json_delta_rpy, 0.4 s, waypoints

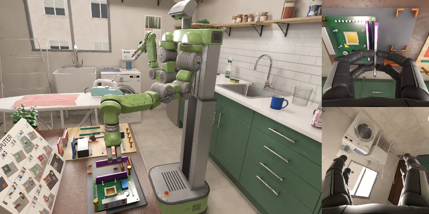R 221 -631 1229, 24 -75 -62, 73 56 -39, 126, tips 18 -74 147, 18 74 147, -18 74 147, -18 -74 147. L 533 481 867, -1 -1 -100, 4 -100 1, 1, tips 18 8 131, 18 -9 131, -18 -9 131, -18 9 131. Base. Camera 557 1222 1381, -28 -90 -34, -96 28 4

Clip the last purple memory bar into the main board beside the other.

{"right": {"position": {"x": -0.1, "y": -0.2, "z": -0.1}, "rotation": {"roll": 0.1, "pitch": 0.0, "yaw": 0.0}, "thumb": {"thumb_x": 0.0, "thumb_y": 0.1, "thumb_z": 0.1}, "index": {"index_x": 0.0, "index_y": -0.1, "index_z": 0.1}, "middle": {"middle_x": 0.0, "middle_y": -0.1, "middle_z": 0.0}, "ring": {"ring_x": 0.0, "ring_y": 0.1, "ring_z": 0.0}}, "left": {"position": {"x": 2.2, "y": 9.8, "z": -10.7}, "rotation": {"roll": 0.6, "pitch": -0.4, "yaw": 1.9}, "grip": 0.00, "thumb": {"thumb_x": 0.0, "thumb_y": -12.0, "thumb_z": -8.9}, "index": {"index_x": 0.0, "index_y": 19.1, "index_z": -14.0}, "middle": {"middle_x": 0.0, "middle_y": 19.1, "middle_z": -14.0}, "ring": {"ring_x": 0.0, "ring_y": -19.9, "ring_z": -14.0}}, "base": {"forward": 0.1, "left": 0.0, "turn_left": 0.0}}
